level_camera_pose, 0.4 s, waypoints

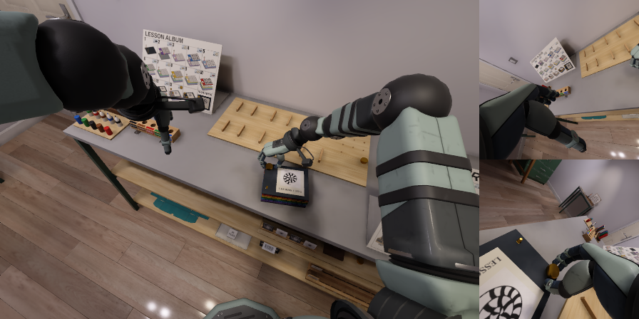R 106 584 451, -1 100 -1, -98 -1 19, 26, tips 13 19 104, 19 59 106, 5 57 104, -8 36 47. L -148 304 322, 0 100 0, 21 0 -98, 81, tips 13 10 103, 18 -89 104, 3 -89 105, -11 -90 102. Base. Camera 1457, 0 77 63, 100 0 0
R526646363499600499402499519026t500500500i500500500m500500500r500500500 L463576331500600500521500402081t500500500i500500500m500500500r500500500 B500500500

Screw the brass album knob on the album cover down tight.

R526646363499600499402499520022t499504501i500498500m500502501r500498509
